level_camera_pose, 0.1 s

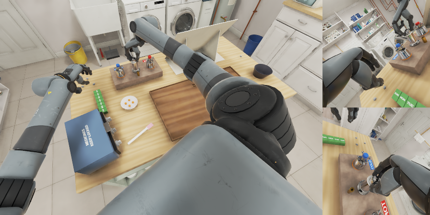R -166 493 678, -1 100 0, -95 -1 32, 23, tips 17 26 124, 25 67 125, 6 65 125, -13 40 66. L -388 486 510, 4 89 46, -8 47 -88, 32, tips 17 -23 124, 26 -71 125, 6 -71 124, -15 -71 121. Base. Head -40 57. Camera 634, 0 83 55, 100 0 0
R459623419499600500405499532023t500500500i500500500m500500500r500500500 L403622377504589546492547412032t500500500i500500500m500500500r500500500 B500500500 E500500

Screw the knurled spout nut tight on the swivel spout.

R459623419498600499411499546007t501518495i499491498m500493497r500500498 L403621377504589546492547412032m500501500
